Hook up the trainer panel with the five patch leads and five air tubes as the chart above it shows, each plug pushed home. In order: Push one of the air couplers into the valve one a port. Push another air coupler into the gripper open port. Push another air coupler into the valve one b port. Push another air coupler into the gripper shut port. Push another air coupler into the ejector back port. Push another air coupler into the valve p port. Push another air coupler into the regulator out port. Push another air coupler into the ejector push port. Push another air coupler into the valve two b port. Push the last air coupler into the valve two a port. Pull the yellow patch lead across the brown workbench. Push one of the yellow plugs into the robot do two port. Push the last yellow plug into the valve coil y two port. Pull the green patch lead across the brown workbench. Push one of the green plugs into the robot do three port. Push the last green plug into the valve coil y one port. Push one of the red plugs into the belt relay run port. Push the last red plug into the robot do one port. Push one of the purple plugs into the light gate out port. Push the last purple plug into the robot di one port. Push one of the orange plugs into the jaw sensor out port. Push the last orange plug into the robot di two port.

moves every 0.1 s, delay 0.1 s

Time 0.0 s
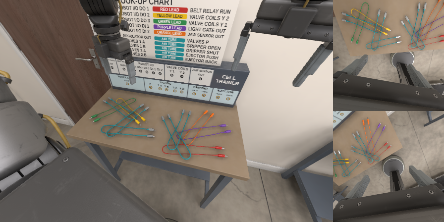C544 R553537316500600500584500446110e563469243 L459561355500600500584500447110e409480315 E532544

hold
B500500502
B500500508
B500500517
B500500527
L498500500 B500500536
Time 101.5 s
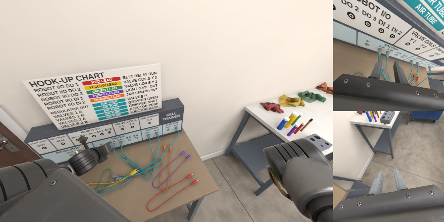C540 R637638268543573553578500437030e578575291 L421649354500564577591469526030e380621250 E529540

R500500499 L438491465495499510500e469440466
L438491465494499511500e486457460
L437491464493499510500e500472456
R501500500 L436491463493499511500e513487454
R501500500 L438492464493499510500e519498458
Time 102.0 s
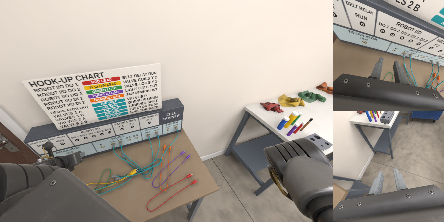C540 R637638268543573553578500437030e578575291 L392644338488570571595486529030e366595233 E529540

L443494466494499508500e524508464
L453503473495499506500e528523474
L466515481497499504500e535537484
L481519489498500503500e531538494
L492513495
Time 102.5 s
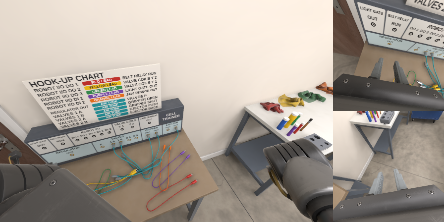C540 R637639268543573553578500437030e577575291 L369645324480573565595499530030e378601217 E529540

hold
hold
hold
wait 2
L501500501
hold
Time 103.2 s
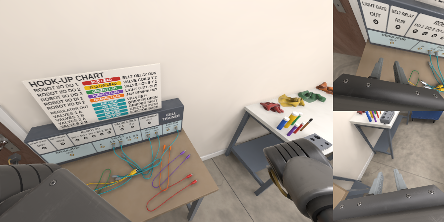C540 R637638268543573553578500437030e577575291 L368647324480573565595500530030e383607217 E529540

hold
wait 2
R501500498
R503501495500502501500
R506502489499505501500
R509504482498507502500e503516495 L500499500
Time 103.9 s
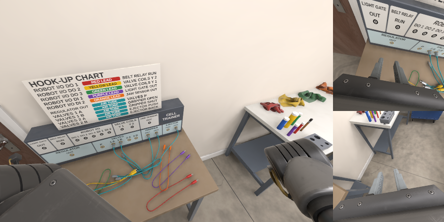C540 R637638267543573553577500437030e578575291 L368647324480573565595500530030e383607217 E529540

R512505475498510502500e505519493
R516505469498512503500e508524491
R519504463498515503500e510527489
R521503457497517503500e511532486
R522501451497519502500e512535482
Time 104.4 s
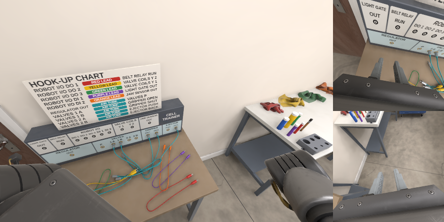C540 R644641255548576543566501425030e581585287 L368647324480573565595500530030e383607217 E529540

R523499446497521501500e512539478 L500500500
R523496444497522500500e511542474
R523492442497524498500e511545469
R524487441497524497500e510547464
R523482442497524495500e509549459
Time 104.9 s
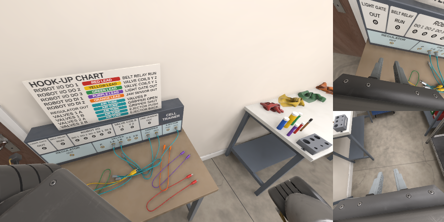C540 R654640230558579521536498407030e587603276 L368647324480573565595500530030e383607217 E529540

R522477445497524493500e508548454
R521474450498523491500e506547449
R520470455498522489500e504546443
R518468463499520487500e502543438
R515468472500517486500e500539435
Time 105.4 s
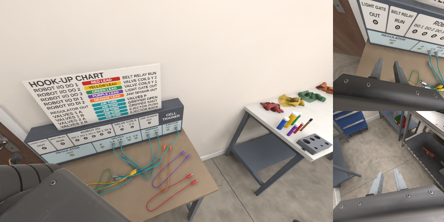C540 R664628205569572493498492400030e591625254 L368647324480573565595500530030e382607217 E529540

R513469481501514485500e498535431
R511473490502511485500e496531427
R508478498503508485500e495525423
R506485505503504486500e493519421
R505493509502499488500e492512420
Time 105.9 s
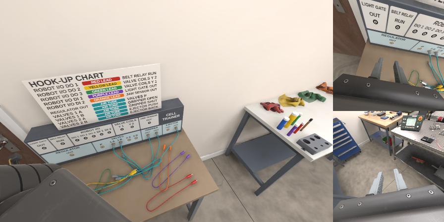C540 R670615197580555476474496404030e590641221 L368647324480573565595500530030e382607217 E529540

R505501511501494491500e492506420
R505508511500489495500e491500421
R505514511499485498500e491493422
R504518509498483500500e492487424
R503521508498481502500e493481427
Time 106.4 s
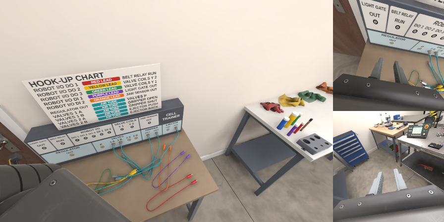C540 R672615202588544485483500401030e587643184 L368647324480573565595500530030e382607217 E529540

R501523507497481504500e494476432
R498525506497481506500e495472436
R495526505497482507500e497469442
R492527504498483508500e498466447
R489527503498484509500e501466453
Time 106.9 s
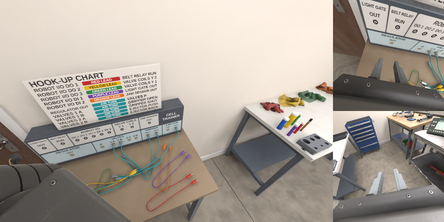C540 R672626205586550508513495401030e585632153 L368647324480573565595500530030e382607217 E529540

R487525502498486509500e502466459
R486524500498487510500e503467465
R485523499499489510500e503468470
R485521498499491509500e504471474
R485519498499492508500e504474478
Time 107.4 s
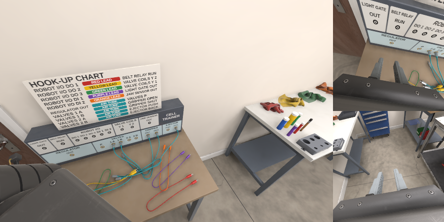C540 R666639206573563525535496406030e585617135 L368647324480573565595500530030e383607217 E529540

R486516498499493508500e505477483
R488513497499494507500e504481487
R491510498499496505500e504484490
R493508498499497504500
R495505499500498503500
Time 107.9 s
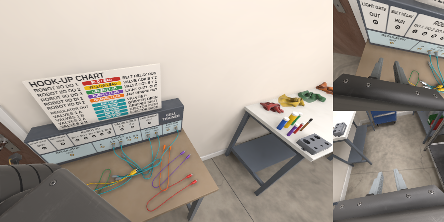C540 R660646205563572531545499411030e587607127 L368647324480573565595500530030e382607217 E529540

hold
hold
hold
hold
B500500504
B500500511
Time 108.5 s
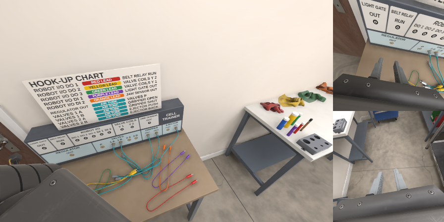C540 R659647204560573532547500411030e588605125 L368647324480573565595500530030e382607217 E529540

B500500520
B500500528
R500500501 B500500535
L499500499 B500500542
B500500549
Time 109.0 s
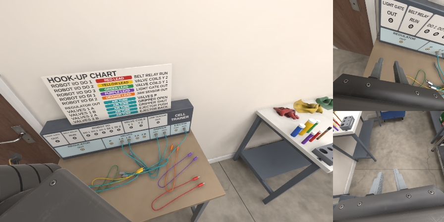C540 R659647204560573532547500412030e586605124 L368647324479573565595500530030e382607219 E529540

R500500501 L499500499500499500500 B500500555
B500500561
B500500566
L500500500 B500500572
B500500576
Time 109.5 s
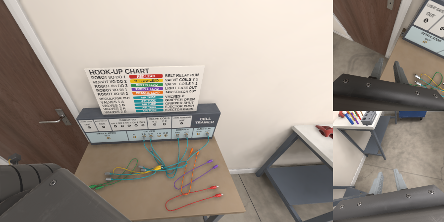C540 R659647205560573532547500412030e586605123 L367647324479573565595500531030e383607220 E529540

R500500501500499500500 B500500580
B500500582
L500500499 B500500585
B500500588
B500500588
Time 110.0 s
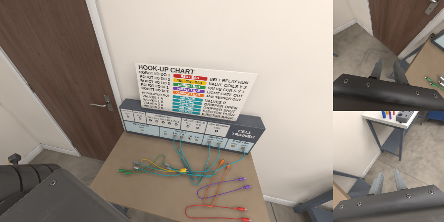C540 R659647205560573532547500412030e585605123 L367647323479573565595500531030e383607220 E529540

B500500588
B500500589
B500500589
B500500587
B500500585
